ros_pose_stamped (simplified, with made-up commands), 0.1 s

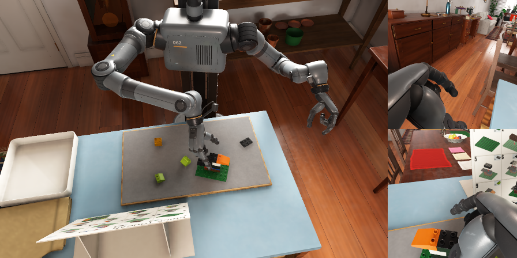R 557 119 121, 6 54 -84, 96 -27 -10, 67, tips 17 -10 122, 29 103 124, 6 44 75, -13 40 67. L 421 519 163, 59 -33 -74, -49 -87 -1, 26, tips 17 -17 123, 26 -76 125, 6 -44 75, -13 -40 67. Base. Camera 1116 147 1029, -59 -10 -80, -12 99 -3
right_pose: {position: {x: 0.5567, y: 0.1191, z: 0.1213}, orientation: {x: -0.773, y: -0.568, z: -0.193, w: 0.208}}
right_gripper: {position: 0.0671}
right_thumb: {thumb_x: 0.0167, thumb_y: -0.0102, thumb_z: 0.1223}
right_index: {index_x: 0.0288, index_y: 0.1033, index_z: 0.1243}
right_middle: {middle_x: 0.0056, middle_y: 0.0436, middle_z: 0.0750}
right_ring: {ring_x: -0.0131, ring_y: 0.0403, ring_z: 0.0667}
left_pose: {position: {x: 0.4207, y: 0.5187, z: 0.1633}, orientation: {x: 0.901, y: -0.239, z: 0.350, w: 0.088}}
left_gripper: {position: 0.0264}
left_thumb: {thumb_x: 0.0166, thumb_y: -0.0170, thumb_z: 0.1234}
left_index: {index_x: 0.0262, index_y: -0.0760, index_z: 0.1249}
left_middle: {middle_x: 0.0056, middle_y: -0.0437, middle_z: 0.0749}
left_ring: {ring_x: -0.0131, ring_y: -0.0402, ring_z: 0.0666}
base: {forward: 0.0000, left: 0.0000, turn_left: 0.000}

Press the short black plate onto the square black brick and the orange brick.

right_pose: {position: {x: 0.5491, y: 0.1263, z: 0.1316}, orientation: {x: -0.763, y: -0.585, z: -0.183, w: 0.205}}
right_gripper: {position: 0.0447}
right_thumb: {thumb_x: 0.0167, thumb_y: 0.0063, thumb_z: 0.1188}
right_index: {index_x: 0.0272, index_y: 0.0882, index_z: 0.1228}
right_middle: {middle_x: 0.0056, middle_y: 0.0436, middle_z: 0.0744}
right_ring: {ring_x: -0.0132, ring_y: 0.0403, ring_z: 0.0668}
left_pose: {position: {x: 0.4207, y: 0.5188, z: 0.1633}, orientation: {x: 0.901, y: -0.239, z: 0.350, w: 0.088}}
left_gripper: {position: 0.0261}
left_thumb: {thumb_x: 0.0166, thumb_y: -0.0171, thumb_z: 0.1234}
left_index: {index_x: 0.0263, index_y: -0.0758, index_z: 0.1249}
left_middle: {middle_x: 0.0056, middle_y: -0.0435, middle_z: 0.0743}
left_ring: {ring_x: -0.0132, ring_y: -0.0402, ring_z: 0.0667}
